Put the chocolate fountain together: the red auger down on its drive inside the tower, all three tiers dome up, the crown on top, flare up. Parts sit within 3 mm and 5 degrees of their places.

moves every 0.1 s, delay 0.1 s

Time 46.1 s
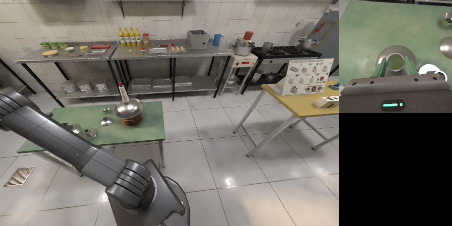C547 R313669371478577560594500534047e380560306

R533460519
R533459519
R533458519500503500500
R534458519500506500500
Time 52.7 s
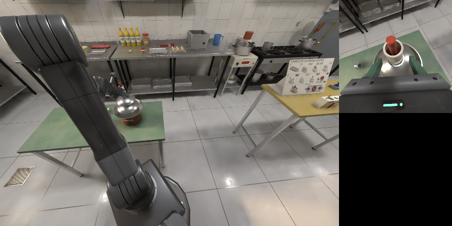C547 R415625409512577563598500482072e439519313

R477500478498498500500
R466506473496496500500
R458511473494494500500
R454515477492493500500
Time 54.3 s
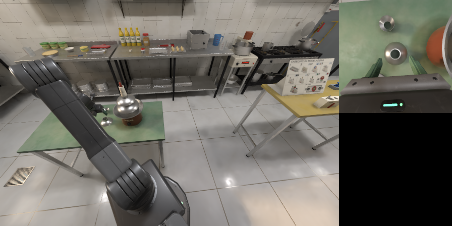C547 R363667398495594534599500515072e404545326

R501498499500500500500
R501499499
R501501500
R500508502
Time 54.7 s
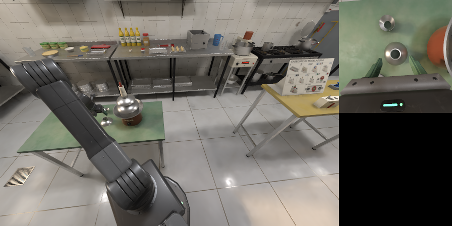C547 R363667398495594534599500515072e403546326

R499516503
R499523504
R500524505500500500493
R501523505
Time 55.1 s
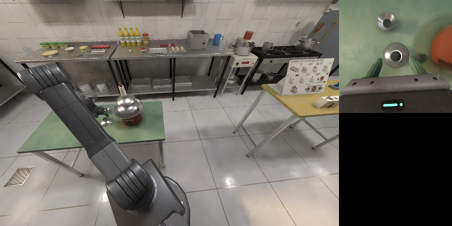C547 R363675400495594534599500515072e401550329

R500520505500500500486
R500516503
R501512502
R501506501
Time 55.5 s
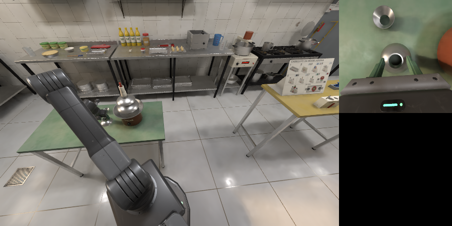C547 R362683402495594533599500515058e398557333

hold
hold
R500499499501500500470
hold
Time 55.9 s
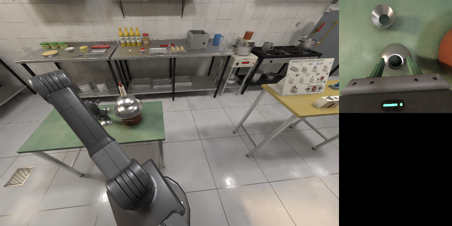C547 R362684402495594534599500515058e398559334

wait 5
R501499500
hold
R501499500
R501499500
hold
hold
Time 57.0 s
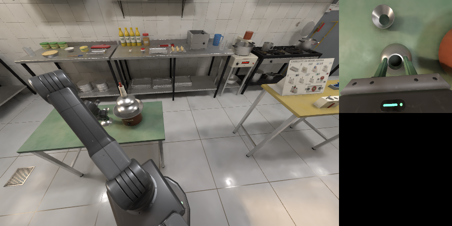C547 R362684402495594534599500515041e398559334

R501489500
R502478501
R505464503
R507454505
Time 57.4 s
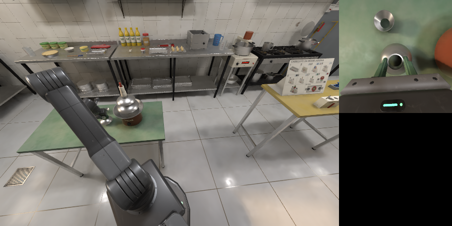C547 R363678403495594534599500515041e399556332

R507448506
R508447506
R509447506
R510447506
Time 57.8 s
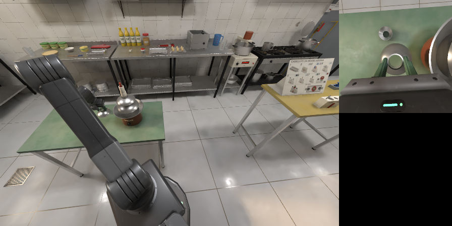C547 R366656406495594534599500515041e407544327

R511448505
R512448504500499500500
R513448503
R515448503
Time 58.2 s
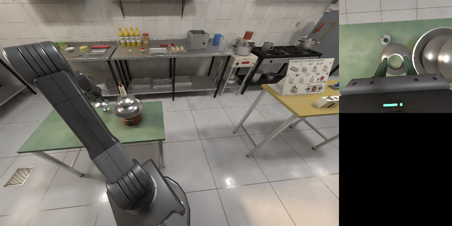C547 R371634408495594534599500516041e416534322

R517449503
R519450502500499500500
R521451502
R524452502
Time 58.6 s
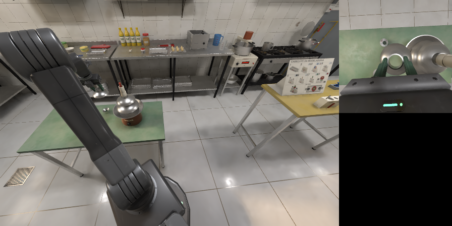C547 R378612409494594534599500517041e425526316

R528455502
R532458502
R538463501
R543470501
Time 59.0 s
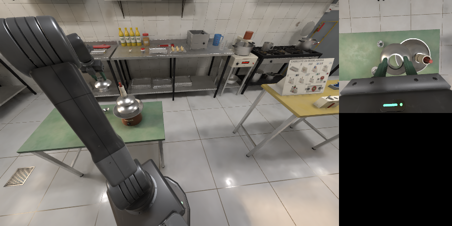C547 R391593411494594534599500517041e435520311

R548483502
R548496502
R540507501
R528513500
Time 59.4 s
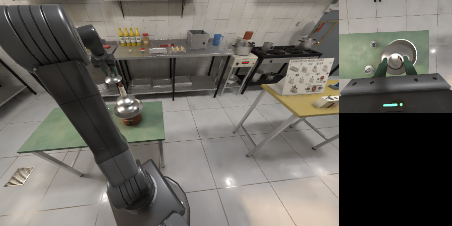C547 R410588412494594534599500517041e444516307

R515518499
R505520499
R500521499
R500520498
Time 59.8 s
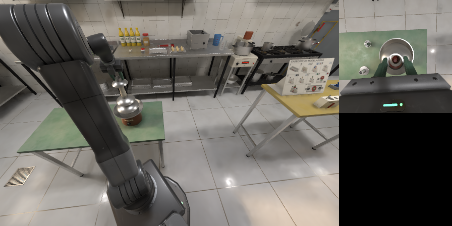C547 R416597412494594534599500517041e446516307

R500517498
R501514498
R500508499
hold
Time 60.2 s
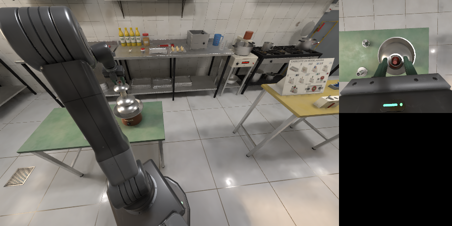C547 R416604412494594534599500517041e445517309

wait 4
R500499498
hold
hold
hold
R500501498
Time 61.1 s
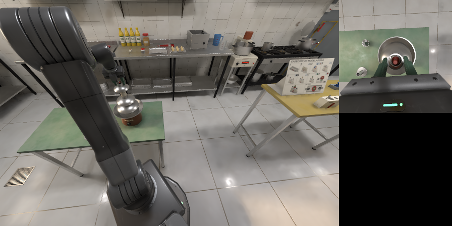C547 R416604412494594534599500517041e445517310

R500504497
R500507497
R501510498
R501515499
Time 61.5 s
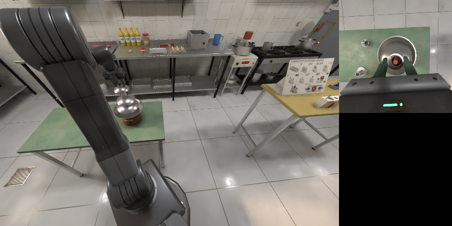C547 R416607412494594534599500517041e445517310

R501518499
R500518499
R500515498
R500509499
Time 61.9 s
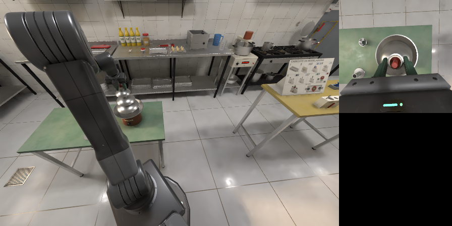C547 R416615412494594534599500517041e443518312

R501504499500500501523
hold
R501500498500500500500
hold
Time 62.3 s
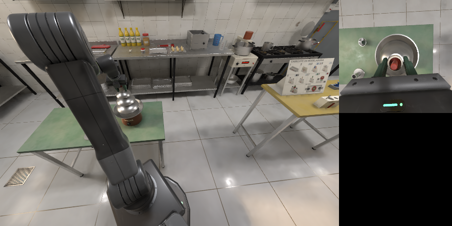C547 R416617412494594534599501517041e443519314

hold
R500499499
hold
hold
R501488497500500500524
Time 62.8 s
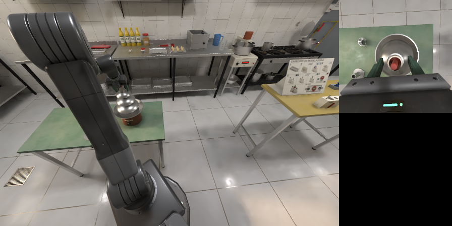C547 R416617412494594534599500517064e443519314

R501478495
R500474497
R496476503
R489479516500499500500
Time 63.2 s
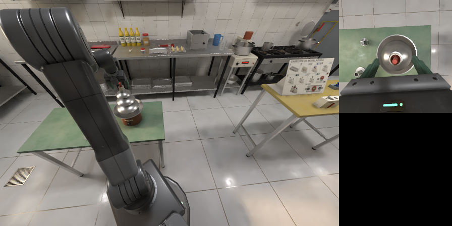C547 R416609411494594534599500517088e444517310

R480483526
R471494530500499500500
R465506528
R461519521501498500500
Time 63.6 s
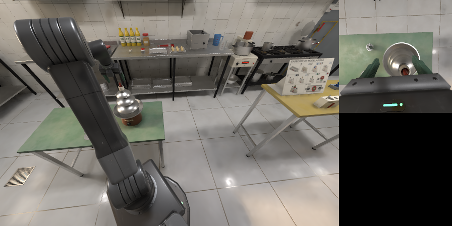C547 R406604422494594534598500518088e440521317

R461527513
R462532506501498501500
R464535501501498501500
R466537498501498500500
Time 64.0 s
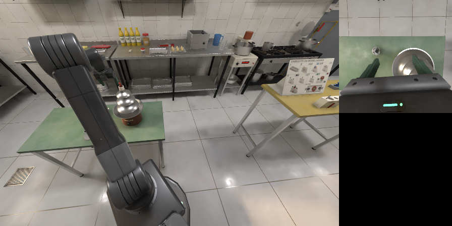C547 R389617427493594534598500521088e429530326

R467538497
R468539496500498501500
R470540494500498501500
R472541494501498500500
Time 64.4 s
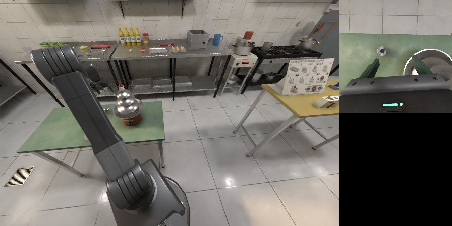C547 R375634426492594534597500523088e419538331

R471542495
R472543497500499500500
R474543498500498501500
R476541501
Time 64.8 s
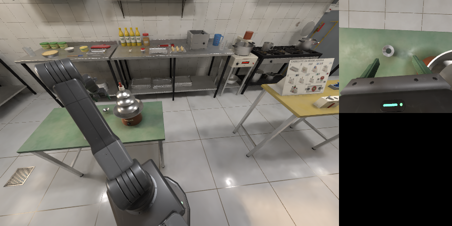C547 R362653424492594534597500525088e409549335

R479537503
R486529505501499500500
R493519505
R498509502
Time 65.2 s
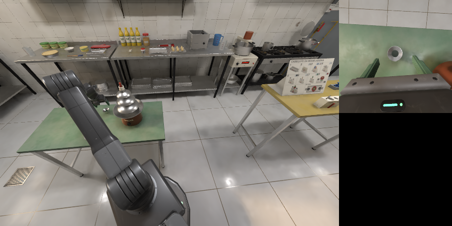C547 R354668426491593534596500527088e401562339

hold
hold
hold
R499508502
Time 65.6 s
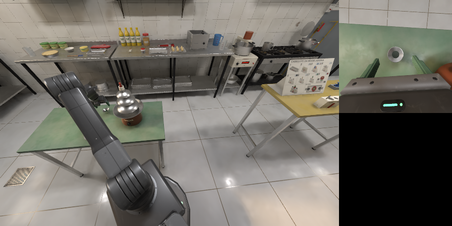C547 R354669426490593535596500527088e400564340

R499517504
R499523505
R499523505500500500494
R499523505
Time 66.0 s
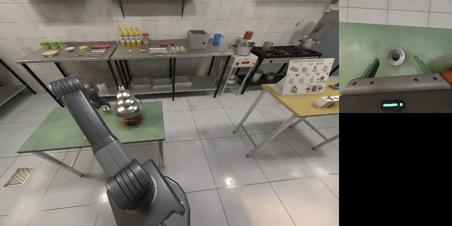C547 R353677428491593535596500527088e399569342

R499521504500500501486
R500516503
R500511502
R500506501
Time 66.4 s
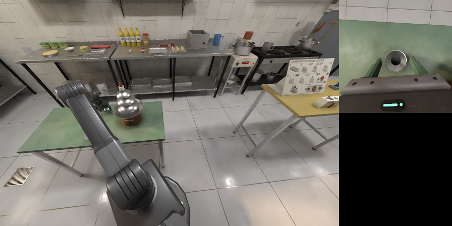C547 R353686430490593534596500527074e397576345

hold
hold
R501499500500500500471
R501499500
hold
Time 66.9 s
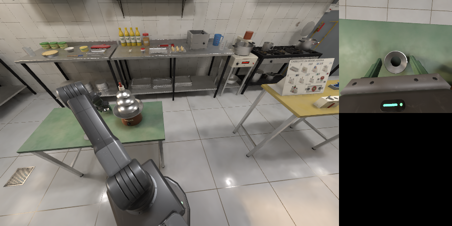C547 R352687430490593534596500527074e397578346

hold
hold
hold
hold
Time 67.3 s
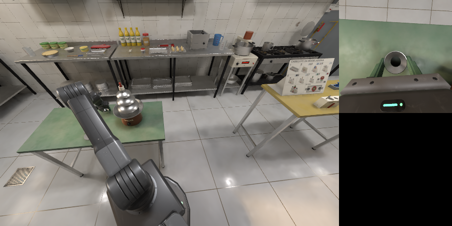C547 R352687430490593534596500527056e397578346

hold
R502489498
R505477496
R514466491
R524461487500501500500
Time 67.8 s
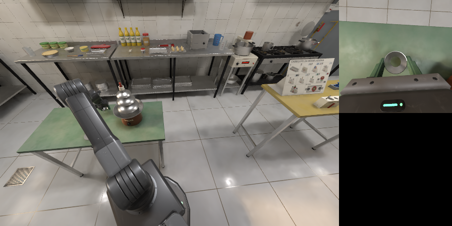C547 R354681429490593534596501527056e398574345

R527454488500502500500
R526452489
R525450491499501499500
R525449493499502499500
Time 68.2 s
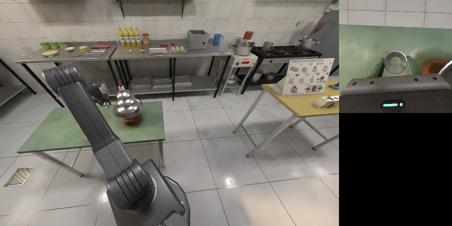C547 R365661425490593535597501525056e406555339

R524449494500502500500
R523449495500502500500
R523449495
R524449495500502500500
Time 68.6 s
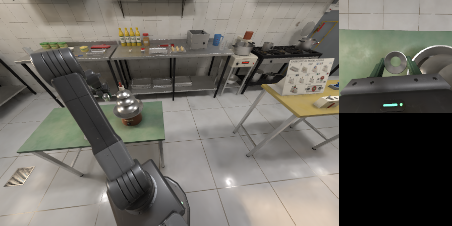C547 R375639423491593535597501522056e416540332

R525449495500502500500
R525449495500502500500
R527451495
R529452493500502499500
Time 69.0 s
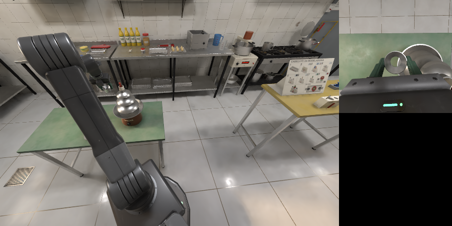C547 R386617421492593535598501520056e427529324

R531454492
R534456491500502500500
R538463489
R541471487
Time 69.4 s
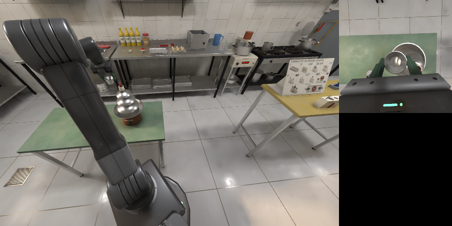C547 R400598418493593535598501517056e437521315

R538486487500501499500
R531500488
R518511492
R507515495
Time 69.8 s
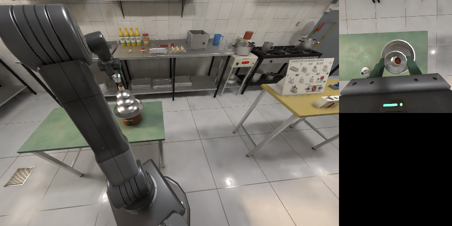C547 R415594413494593535599500517056e445516308

R502518498
R500516499
R500509499
hold
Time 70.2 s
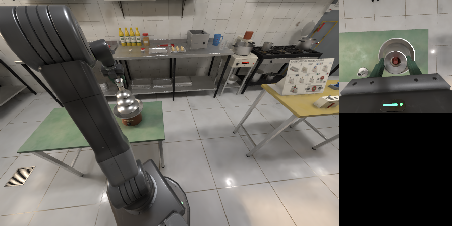C547 R416601413494593535599500517056e446516308

R501499498
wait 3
R500502499
R501505499499500501500
R501506499
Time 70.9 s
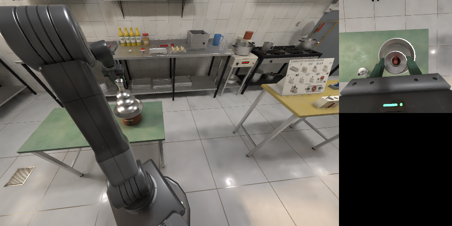C547 R416602413494593535599500517056e445516309

R501507499
R500509498
R500510498
R500506499
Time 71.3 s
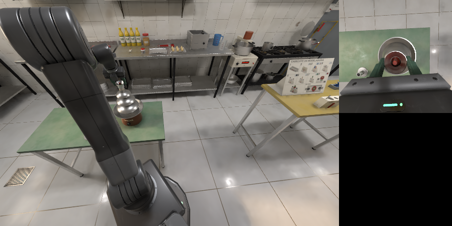C547 R416605413493594534599501517056e445517310

R500501499
hold
hold
R500500499500500500532
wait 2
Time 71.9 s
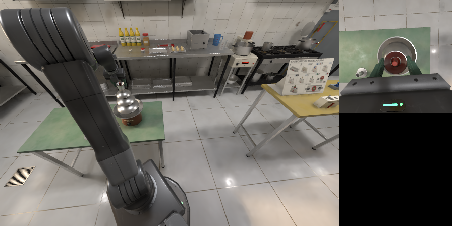C547 R416607413493594535599501517056e445517310

hold
hold
hold
R501494497
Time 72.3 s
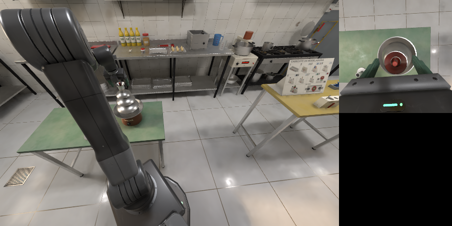C547 R416607413493594534599501517088e445517311

R501485495
R502477491
R502473486
R503473481
